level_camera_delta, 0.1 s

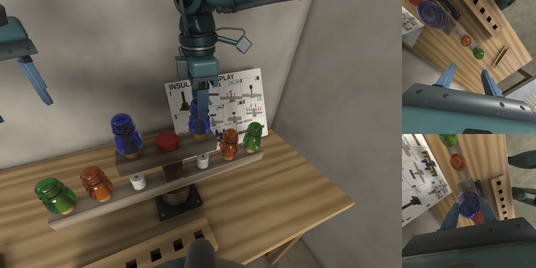R -3 214 351, 1 100 0, 24 0 -97, 46. L -300 151 254, 0 100 0, -60 0 -80, 59. Base. Head 0 40. Camera 534, 0 64 77, 100 0 0

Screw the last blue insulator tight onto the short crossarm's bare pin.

R500500501501542500491 L500500500 E501501
